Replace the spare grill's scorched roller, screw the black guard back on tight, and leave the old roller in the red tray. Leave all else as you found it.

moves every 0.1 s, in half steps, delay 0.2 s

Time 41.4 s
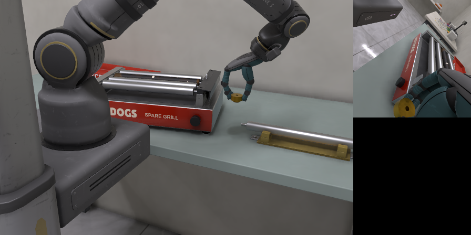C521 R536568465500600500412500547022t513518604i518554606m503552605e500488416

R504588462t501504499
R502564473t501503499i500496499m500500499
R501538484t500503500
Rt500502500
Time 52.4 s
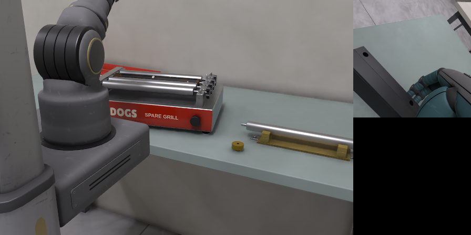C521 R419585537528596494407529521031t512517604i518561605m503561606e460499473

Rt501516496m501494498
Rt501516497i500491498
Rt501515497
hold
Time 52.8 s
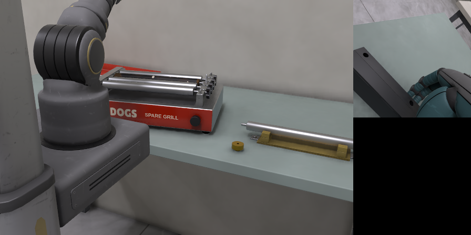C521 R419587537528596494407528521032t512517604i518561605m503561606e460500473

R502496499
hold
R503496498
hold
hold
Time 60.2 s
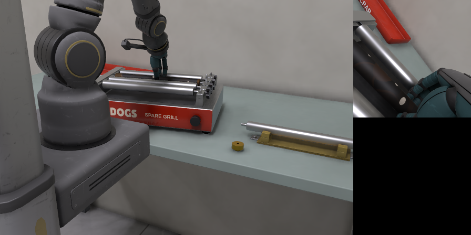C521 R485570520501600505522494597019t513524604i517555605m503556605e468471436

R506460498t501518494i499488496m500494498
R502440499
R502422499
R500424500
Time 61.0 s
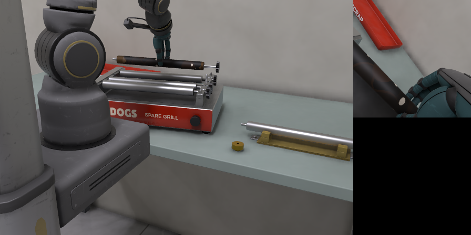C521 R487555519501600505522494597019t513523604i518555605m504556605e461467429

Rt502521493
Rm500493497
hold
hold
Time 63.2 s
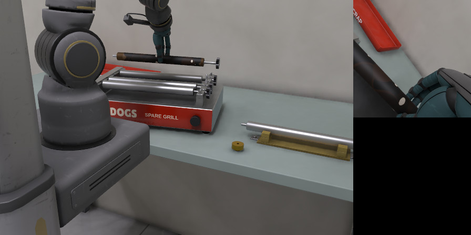C521 R487554519501600505522495597019t513523604i518555605m504555605e460467429

B501523500
B502534500
B502543501
B502551501
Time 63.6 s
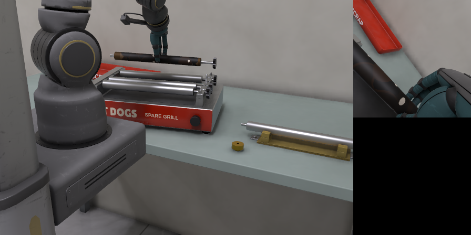C521 R484554521501600506522494597019t513523604i518555605m504555605e456467431

B503558501
B503564500
B503569500
B503571501
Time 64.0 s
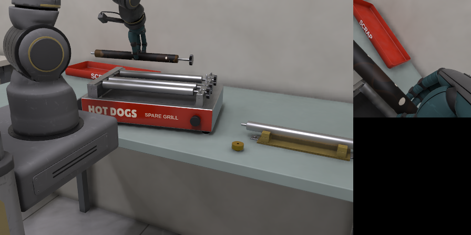C521 R465554531501600505522494597019t513523604i518555605m504555605e438467440

B504572501
B504571501
B503568500
B503564501
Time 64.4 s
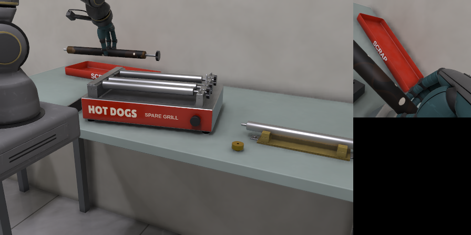C521 R439554544501600505522495598019t513523604i518555605m504555605e412467453

B503559501
B503552500
B502543500
B501533500
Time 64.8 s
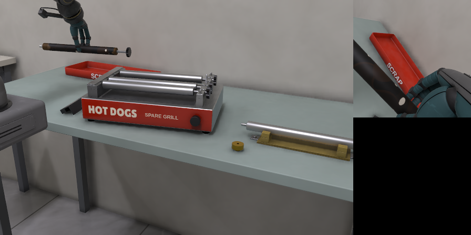C521 R415554557501600505521495598019t513523604i518555605m504555605e388467466

B501523500
B501513500
hold
hold
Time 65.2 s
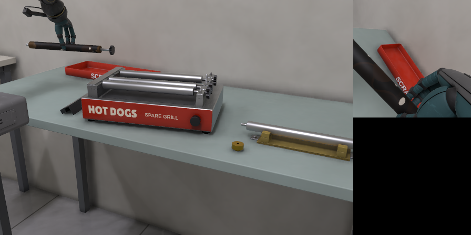C521 R402554564501600505521495598019t513523604i518555605m504555605e375467472

hold
hold
hold
hold
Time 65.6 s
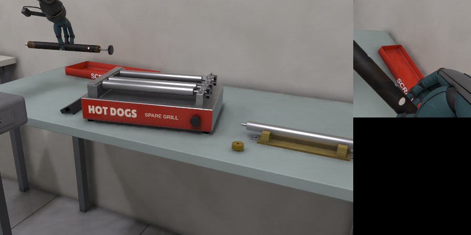C521 R401554564501600505521495598019t513523604i518555605m504555605e374467473

hold
R506500511500502500500
R514502525502504499500
R526508551504508499500
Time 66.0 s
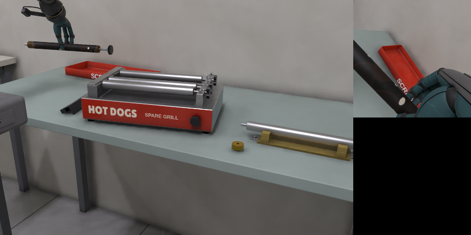C521 R401554564501600505521495598019t513523604i518555605m504555605e374467473

R537512575508512497500
R545516596509514496500
R549520608511516494500
R553520613511518494500
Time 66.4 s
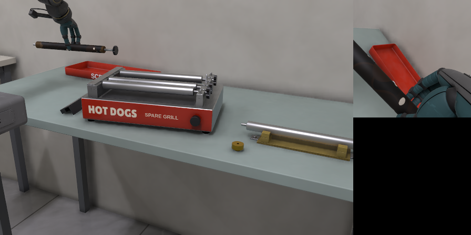C521 R405556574502600508526492596019t513523604i518555605m504555605e378469479

R554522615511518494500
R555522616511518494500
R554526615512518496500
R550538610512516496500
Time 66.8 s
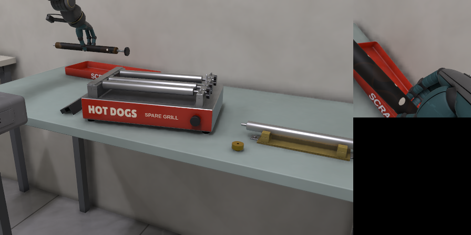C521 R414560593506599513536486592019t513523604i518555605m504555605e380478496

R546556598509512496500
R538572579506508498500
R530578560
R522566539
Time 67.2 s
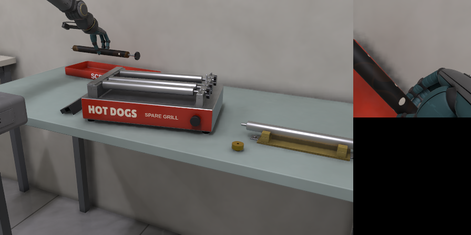C521 R423568612509598517543480588019t513523604i518555605m504555605e381493512

R514546522
R507522510
R504508502502502499500
hold
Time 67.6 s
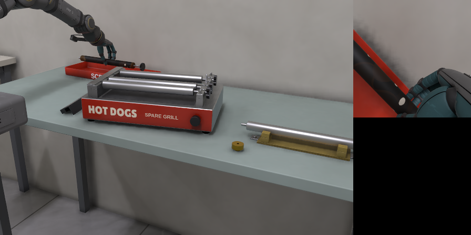C521 R426580619510598518544480587019t513523604i518555605m504555605e384509519

hold
hold
hold
hold
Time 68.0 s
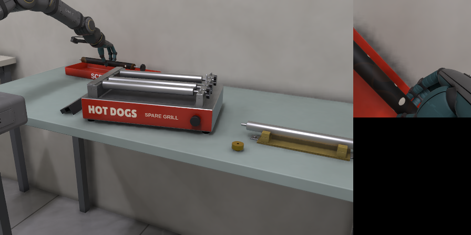C521 R427580620510598518545479587019t513523604i518555605m504555605e384510520

R499494498
R499492498
hold
R502494499
hold
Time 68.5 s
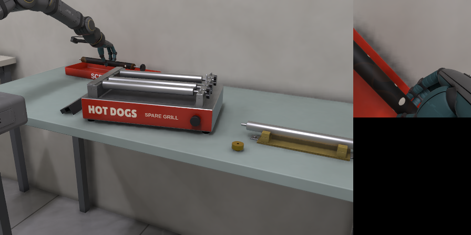C521 R426580620510598518545479587019t513523604i518555605m504555605e384510520

hold
hold
R499504498502500499500
R496514501
R492530503506500498500
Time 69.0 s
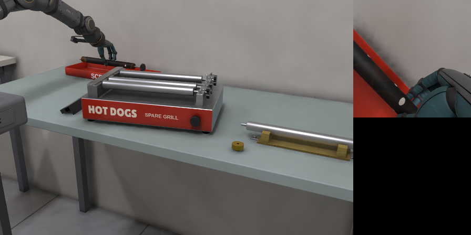C521 R427580620510598518545479587019t513523604i518555605m504555605e384510520

R489540506508500497500
R489544506508500497500
R490540503505498496500
R494528502
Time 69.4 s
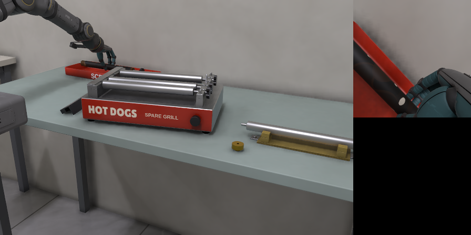C521 R425586620512597521545476586019t513523604i518555605m504555605e382512521

R498520501502500499500t502517495i500490497m500494498
R500510500501502502500t500506499i500496499m500498499
R499502498501504502500t500499500i500501500m500501500
R500498497t500499500i500502500m500502500
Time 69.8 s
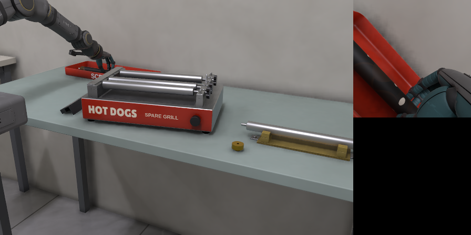C521 R424592621513597523544474586020t513523604i518555605m504555605e381517523

Rt500499500i500502500m500502500
Rt500498500i500502500m500502500
Rt500496500i500504500m500504500
hold
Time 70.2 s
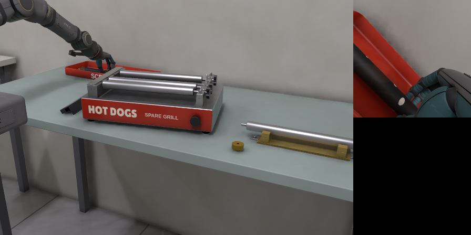C521 R424592621512596523545474585024t513521605i518557605m503558605e380517523

Rm500503500
Rt500499500m500501500
hold
R502502499
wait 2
R502488499
R500476497
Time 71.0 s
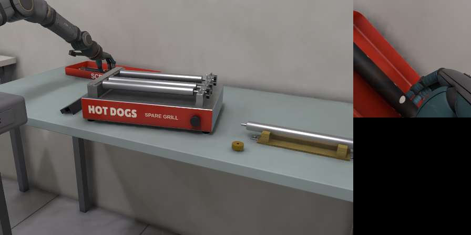C521 R424592621512597523545474585031t513518605i518561605m503562605e380517523

R500466497
R497460492
R491452482
R484436469
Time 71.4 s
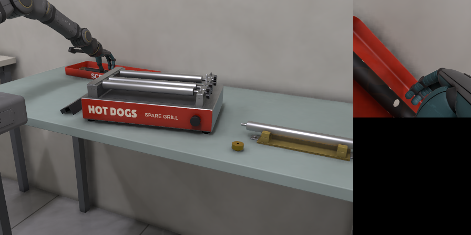C521 R424588621512597523545474585031t513518605i518561605m503562605e380515522

R478416454
R472400443
R472392433
R479394426
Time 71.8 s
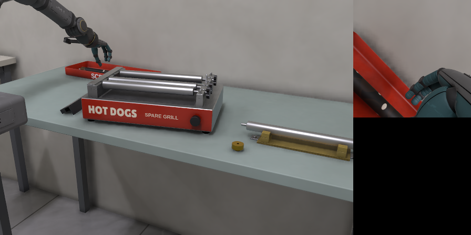C521 R421576615513596523545473585031t513518605i518561605m503562605e378503519

R499408413
R521428402496500501500
R545456393494498502500
R562478390492498503500
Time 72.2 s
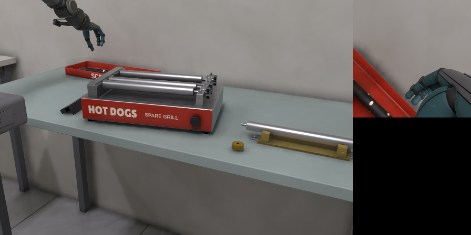C521 R418559602513596524545473585031t513518605i518561605m503562605e373485507

R572492390494498505500
R575496391494498505500
R575498391494496505500
R577498389492496503500
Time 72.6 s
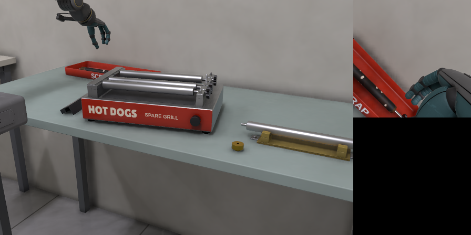C521 R429555583511597520545477586031t513518605i518561605m503562605e382476492

R578498391
R578498391495498504500
R578498391495498504500
R577498389494498505500
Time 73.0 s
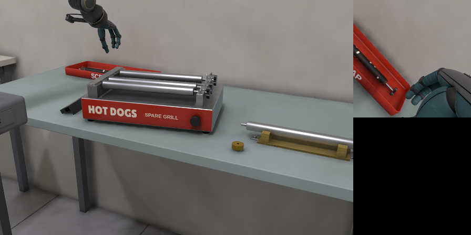C521 R442555564509598517544481588031t513518605i518561605m503562605e394474476

R577498389495498504500
R577500389495498504500
R578500391494498502500
R577500389492498503500
